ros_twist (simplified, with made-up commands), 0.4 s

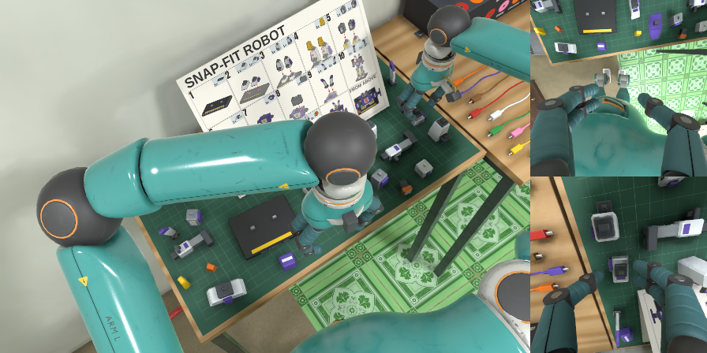R 555 -384 45, 0 3 -100, -10 99 3, 40, tips 0 -29 146, 12 28 147, -12 28 146. L 276 -46 276, 0 0 -100, 0 -100 0, 54, tips 0 36 145, 12 -35 146, -12 -35 146. Base. Camera 64 62 898, 48 -6 -88, -34 -93 -12

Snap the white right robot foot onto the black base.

right_twist: {linear: {x: 0.002, y: 0.000, z: -0.049}, angular: {x: -0.02, y: 0.02, z: -0.01}}
right_gripper: {position: 0.042}
right_thumb: {thumb_x: 0.000, thumb_y: 0.000, thumb_z: 0.000}
right_index: {index_x: 0.000, index_y: 0.000, index_z: 0.000}
right_middle: {middle_x: 0.000, middle_y: 0.000, middle_z: 0.000}
left_twist: {linear: {x: 0.000, y: 0.000, z: 0.000}, angular: {x: 0.00, y: 0.00, z: 0.00}}
left_gripper: {position: 0.055}
left_thumb: {thumb_x: 0.000, thumb_y: 0.000, thumb_z: 0.000}
left_index: {index_x: 0.000, index_y: 0.000, index_z: 0.000}
left_middle: {middle_x: 0.000, middle_y: 0.000, middle_z: 0.000}
cmd_vel: {linear: {x: 0.000, y: 0.000}, angular: {z: 0.000}}
